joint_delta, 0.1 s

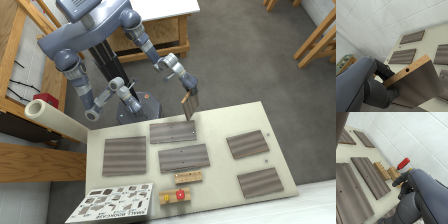R joints 26 32 -71 124 -10 -97 48, 454 -62 1046, 29 0 -96, 96 0 29, 51, tips 15 2 124, 15 92 126, 7 44 74, -10 40 66, -22 40 59. L joints 18 35 -19 107 -1 -93 17, 563 243 1081, 22 2 -98, -95 -25 -21, 8, tips 15 -36 124, 24 -59 125, 6 -59 125, -10 -43 56, -22 -42 51. Torso joints 653. Base. Camera 928 -154 2031, -35 20 -91, 65 76 -8

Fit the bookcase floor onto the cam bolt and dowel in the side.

R500499499501500500500501i500501500m500500500r500500500l500500500 L444579499415439452599492t508453469i495529484m499524485r500501500l501501500
